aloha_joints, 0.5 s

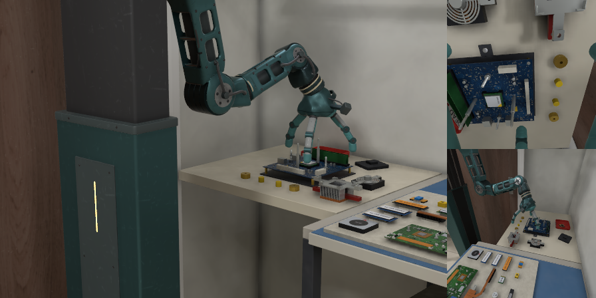R joints 6 5 105 -21 -75 -148, 456 -77 87, 0 1 -100, -78 62 0, 148, tips 0 -95 145, 80 46 146, -81 47 146. Torso joints 768. Base. Camera -990 -1037 496, 73 64 -23, 66 -75 -1
[0.106, 0.083, 1.829, -0.359, -1.311, -2.587, 1.00, 0.000, -0.095, 0.145, 0.080, 0.046, 0.146, -0.081, 0.047, 0.146, 0.768, 0.000, 0.000, 0.000]

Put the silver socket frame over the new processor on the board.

[0.402, -0.072, 1.948, -0.425, -1.320, -2.486, 1.00, 0.000, -0.092, 0.148, 0.080, 0.046, 0.148, -0.080, 0.047, 0.148, 0.768, 0.000, 0.000, 0.000]
